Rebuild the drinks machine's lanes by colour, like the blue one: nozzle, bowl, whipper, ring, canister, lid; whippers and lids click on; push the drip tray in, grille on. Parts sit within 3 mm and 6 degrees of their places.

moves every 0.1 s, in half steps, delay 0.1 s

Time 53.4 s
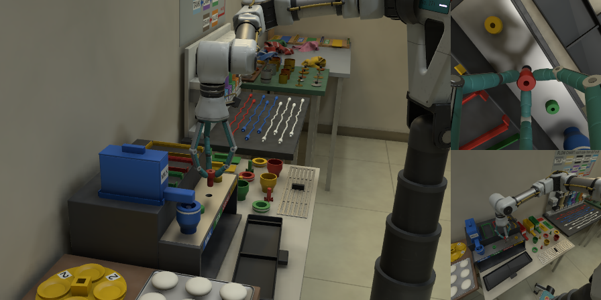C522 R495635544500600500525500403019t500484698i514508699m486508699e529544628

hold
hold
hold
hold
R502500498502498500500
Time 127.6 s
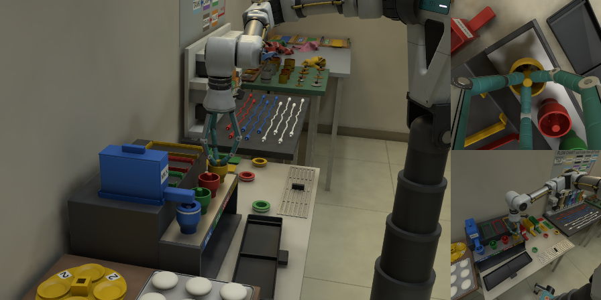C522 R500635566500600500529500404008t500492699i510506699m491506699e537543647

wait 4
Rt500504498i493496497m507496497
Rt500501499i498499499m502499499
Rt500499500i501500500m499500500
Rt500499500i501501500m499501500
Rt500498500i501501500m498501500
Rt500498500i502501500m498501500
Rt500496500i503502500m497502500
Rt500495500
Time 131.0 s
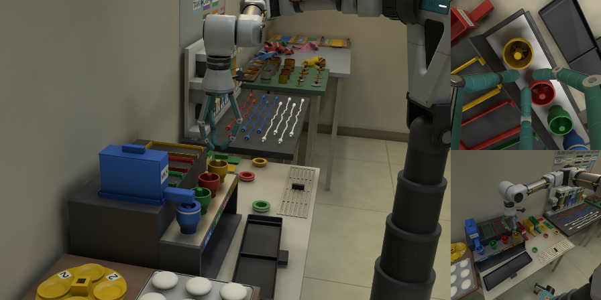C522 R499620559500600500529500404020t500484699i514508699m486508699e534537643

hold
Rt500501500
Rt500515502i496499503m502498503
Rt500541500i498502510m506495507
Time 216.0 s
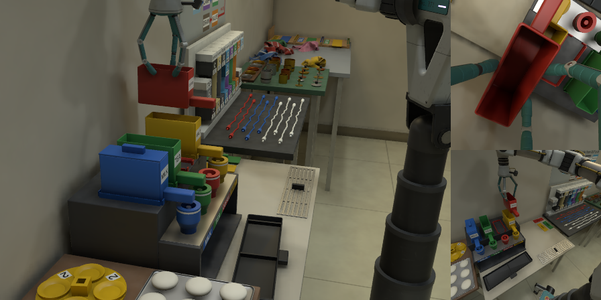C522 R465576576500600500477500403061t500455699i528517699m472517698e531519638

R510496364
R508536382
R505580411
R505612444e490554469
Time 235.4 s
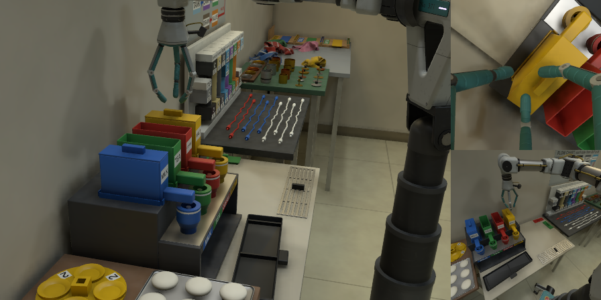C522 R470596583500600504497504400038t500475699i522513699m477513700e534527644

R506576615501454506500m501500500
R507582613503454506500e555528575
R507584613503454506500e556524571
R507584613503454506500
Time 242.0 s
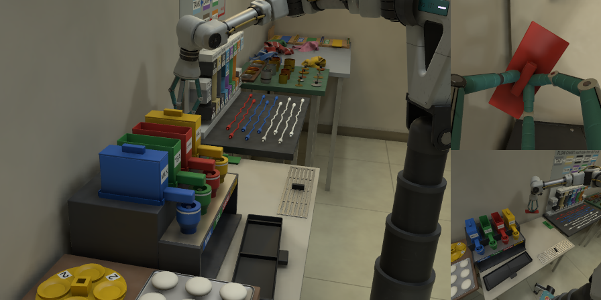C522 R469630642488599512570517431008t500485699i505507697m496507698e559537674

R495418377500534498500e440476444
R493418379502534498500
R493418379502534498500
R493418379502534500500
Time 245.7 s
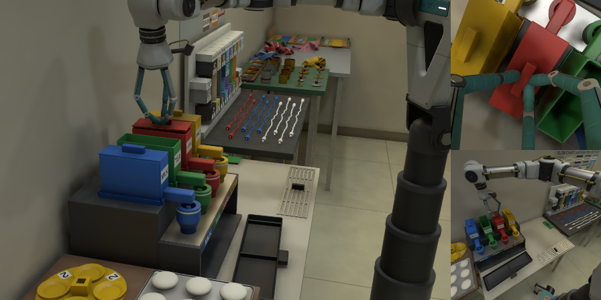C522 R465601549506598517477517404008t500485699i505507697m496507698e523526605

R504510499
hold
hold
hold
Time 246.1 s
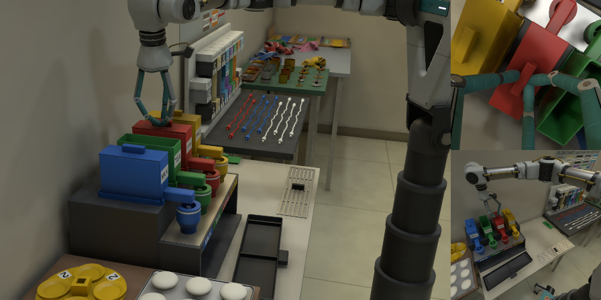C522 R465602549505598516477517404008t500485699i505507697m496507698e523527606

R504500497t500509498i493494497m507493497
R504496497t500501500i500500501m500500501
Rt500499500i501501500m499501500
Rt500499500i501501500m499501500
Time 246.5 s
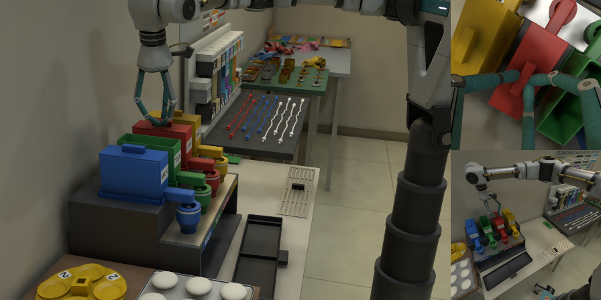C522 R465602549505598516477517404010t500484700i506508698m495508698e523527606

Rt500498499i502501499m498501499
Ri502501500m498501500
Rt500493500i509503501m490504501
Ri510503501m489503501
Rt500497500i509502501
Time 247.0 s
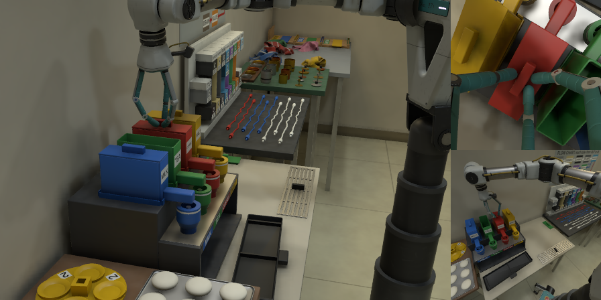C522 R465602549506598516477517404026t500476699i514511698m486511699e523527605

R502498500t500501500m495500501
R502502500i502500501
hold
hold
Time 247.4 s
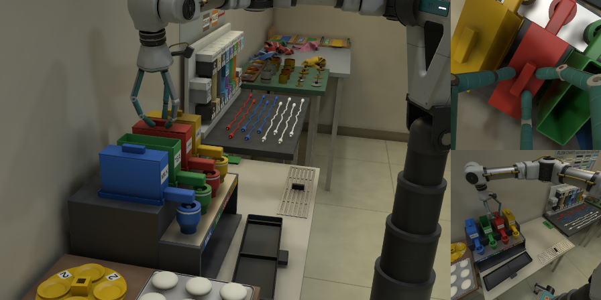C522 R464602549505598516477517404031t500477699i518511699m482511699e523527605

R504502499i501500500m498500500
hold
hold
Rm497500501
R504498499t500505500i496498500m503498501
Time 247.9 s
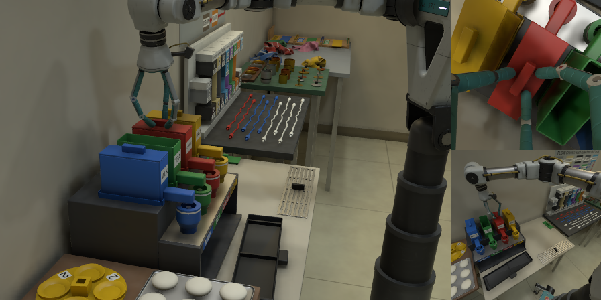C522 R465602549505599516477517404030t500477699i518511699m482511699e523527606

R504496499t500510500i491495500m508495501
R502494500t500511500i491494500m509495500
Rt500502499i498498499m503498499
Rt500506496i492495495m508495495
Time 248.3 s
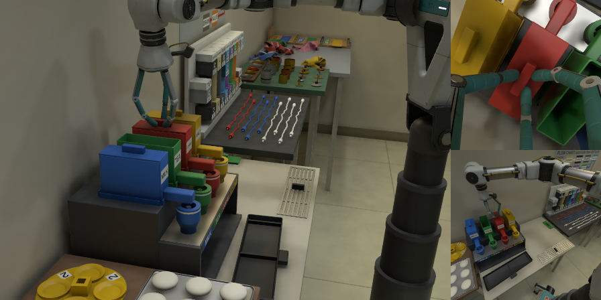C522 R465602549506598516477517404017t500484700i512508700m487508700e523527606

R504496497t500513494i485490492m515490492
Rt500514495i484490493m516490493
Rt500515495i486490494m514490494
R504494499
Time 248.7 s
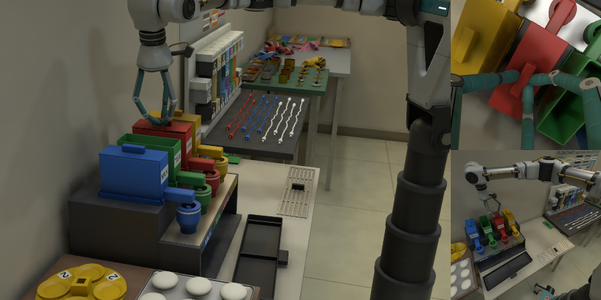C522 R465602549506598516477517404009t500485698i506507696m494507696e523527605

R502490500
R502486498
R502486498
hold
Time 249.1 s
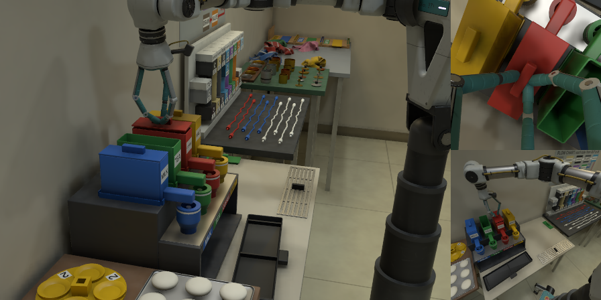C522 R464601549506598516477517404009t500485698i505507696m495507696e523526606

hold
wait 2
R504500501494500503500
R507502503491500506500
R507504505491500506500
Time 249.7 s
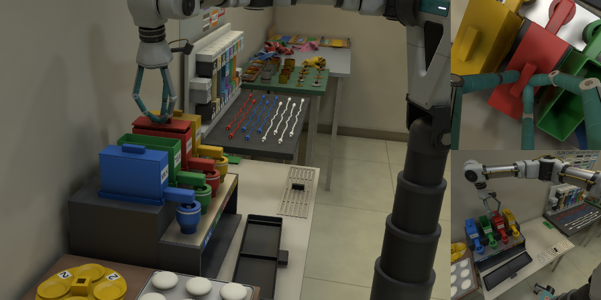C522 R464600549505599516477517404009t500485698i505507696m495507696e523526606

R507506503
R504506499
R504508497
R504508497
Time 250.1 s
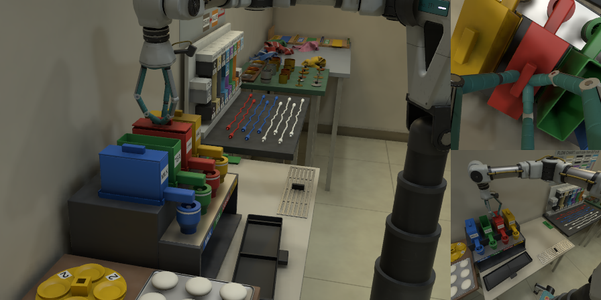C522 R465602550503599512477512403009t500485698i505507696m495507696e523527610

R504508499
hold
hold
hold
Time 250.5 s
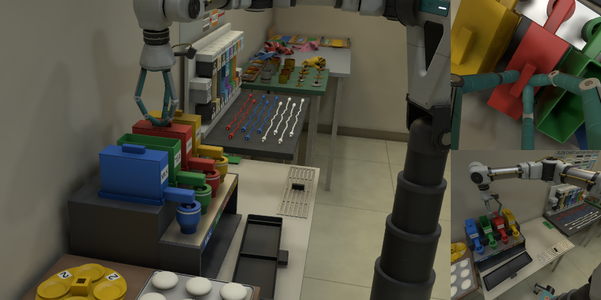C522 R465603549503599512477512403008t500485698i505507696m495507696e524528611

R502508500
R502514500
R504524499
R504532499
R504534499
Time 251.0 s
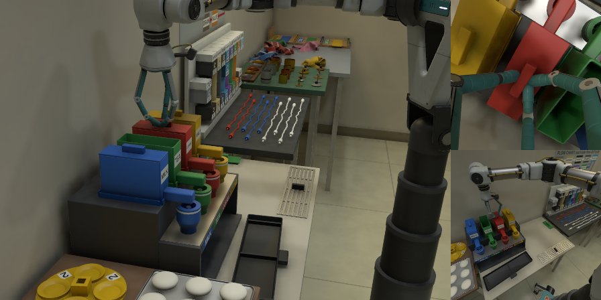C522 R465604549502599512477512403008t500485698i504507695m495507696e523528610

R504534499
R504532499t500515496
R504528499
R504512499
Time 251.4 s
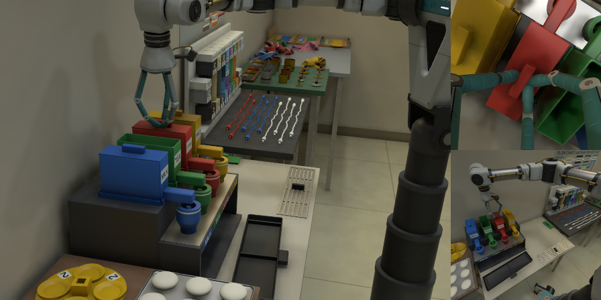C522 R465604549502599512477512403007t500484698i504506695m496506695e523529610

R504494499
R504490499
hold
hold
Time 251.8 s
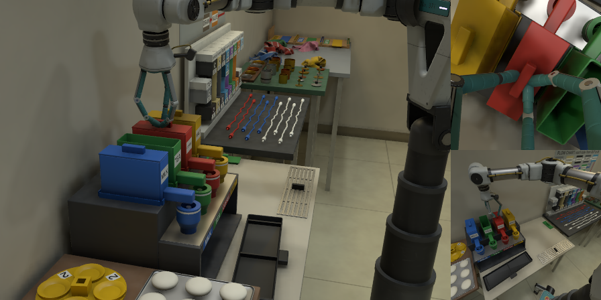C522 R465604549503599512477512403008t500485698i504507696m495507696e524529610

hold
hold
hold
hold
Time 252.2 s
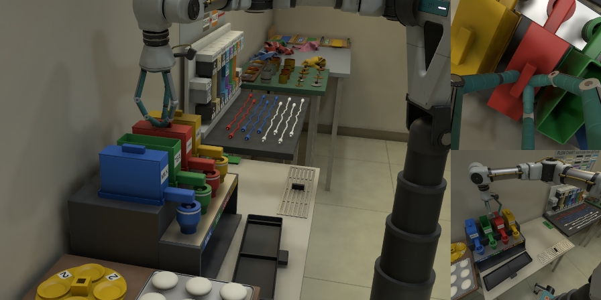C522 R465603549503599512477512403008t500485698i504507696m495507696e523528610

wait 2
Rt500512496i493491496m508491496
Rt500504499i502497500m498497500
R504494499t500494501i513503503m487503503
Rt500490501i517506503m483506503
Rt500490501i518506503m483506503
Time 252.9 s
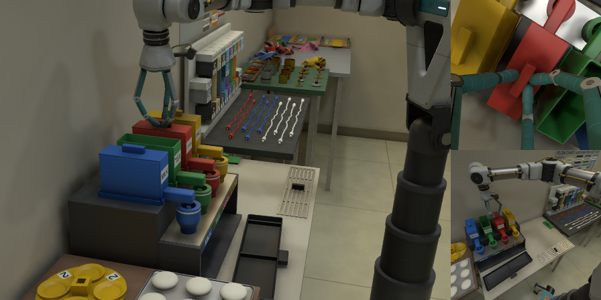C522 R465603549503599512477512403018t500481699i511508697m489508698e523528610

Rt500495501i508504502m492504502
Ri502501501m498501501
Rt500501500i499500500
R502488498500502500500
R504466499500508502500i499500500e500480502
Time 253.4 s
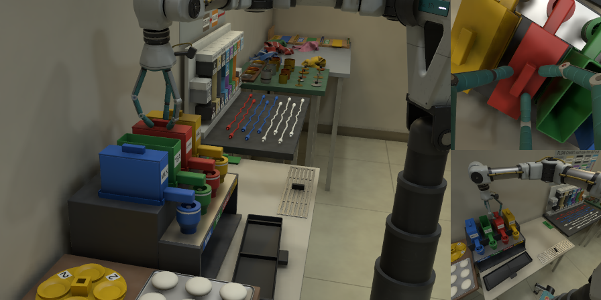C522 R465603549503599512477512403038t500474700i523513700m478513700e524528611

R505434507499522504500e503462514
R510404522499540506500m501500500
R518406550499554506500
R526434583499562506500
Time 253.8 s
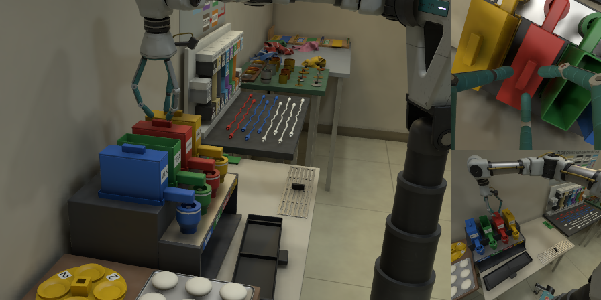C522 R465594551502599511467511406038t500475700i522513700m478513700e524523613

R533480608499566506500
R538518621499568506500
R538544623499568506500e540524621
R538556621499568506500e547524617
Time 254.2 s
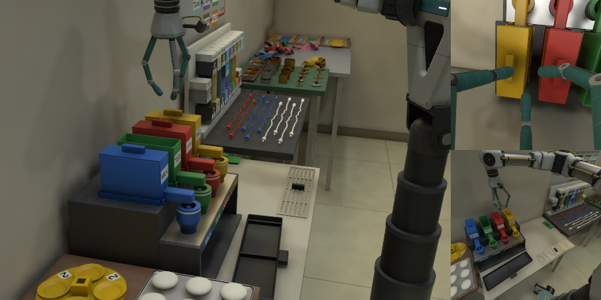C522 R469588566502600510435508425037t500475700i522513700m478513700e528521630

R537560617499568506500
R539564617499568506500
R537562617499570506500
R537562619499570504500
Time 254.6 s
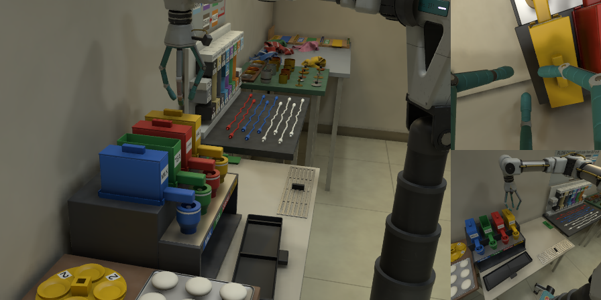C522 R475598586501600508411505455037t500475700i522513700m478513700e536525649

R537562619499568504500
R537562619499568504500
R539564619499568504500e572520578
R537562617499568504500e573516572
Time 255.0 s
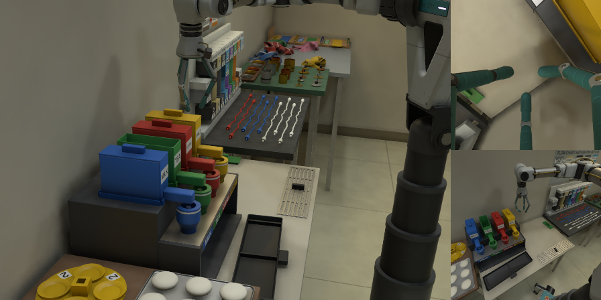C522 R481609606501600507400502493037t500475700i522513700m478513700e547530664

R537562617499568504500e576512569
R537562619499568504500
R537562619499568504500
R537562619499568504500
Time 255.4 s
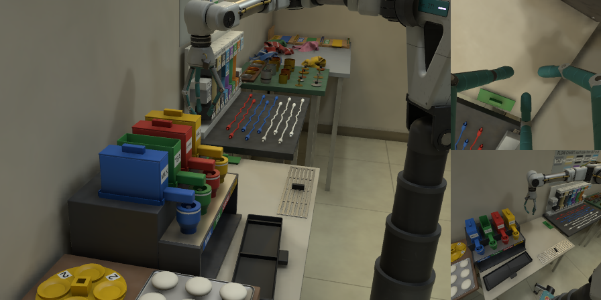C522 R488621629501600505407500537037t500475700i522513700m478513700e563533678

R537562619499568504500
R537562619499568504500
R537562619499568504500
R535560619499568504500
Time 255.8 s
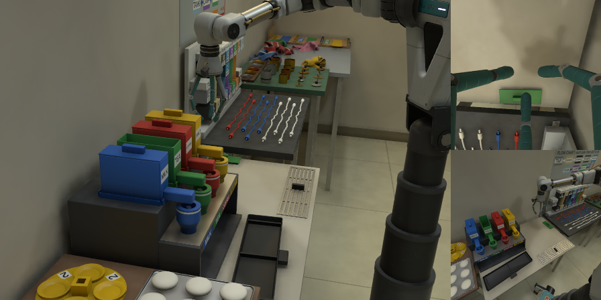C522 R493632649501600503429498570037t500475700i522513700m478513700e575535685

R535562618498568502500
R534566616498568502500
R535576609500568502500
R531588600500568502500e513508504
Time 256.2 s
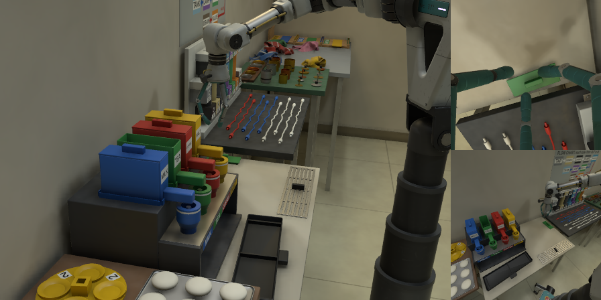C522 R498642666501600502457499590037t500475700i522513700m478513700e581535688

R528600582498568502500e493514495
R520610563498566502500
R515606544498558502500
R509590525500548502500
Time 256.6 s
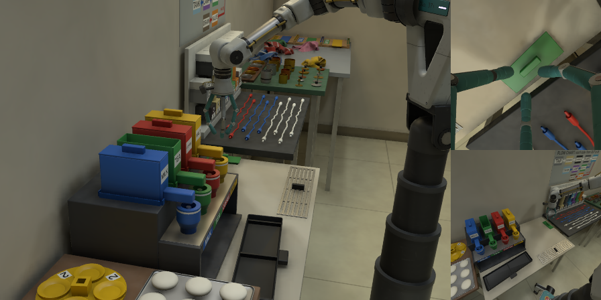C522 R503658681501600500494500600037t500475700i522513700m478513700e581537688

R506562511500534502500
hold
R504512499
hold
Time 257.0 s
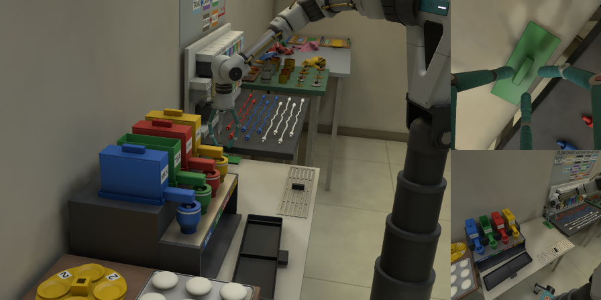C522 R504671684500600500517500599037t500475700i522513700m478513700e578542686

hold
hold
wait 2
R502512498
R502528498
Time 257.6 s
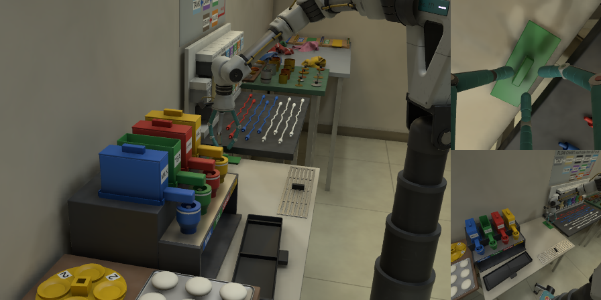C522 R504672684500600500518500598037t500475700i522513700m478513700e577542686

R502538498
R502536498
R504522499
R504510497
